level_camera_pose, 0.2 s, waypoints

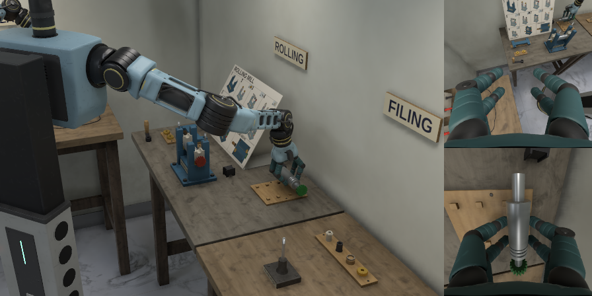R 219 831 1495, 20 98 8, 91 -21 35, 27, tips 19 -21 130, 19 22 131, -19 22 131, -19 -21 131. L -600 491 1898, 76 64 7, 10 0 -100, 47, tips 19 32 131, 19 -31 131, -19 -31 131, -19 31 131. Base. Camera 1681, 0 44 90, 100 0 0
R555708624520598508591479535027t500500500i500500500m500500500r500500500 L350623725576564507510500400047t500500500i500500500m500500500r500500500 B500500500

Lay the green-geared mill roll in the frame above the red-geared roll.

R546693627520598507591479535012t500523491i500466483m500465482r500532484 L350623724577564508510500401047r500501500
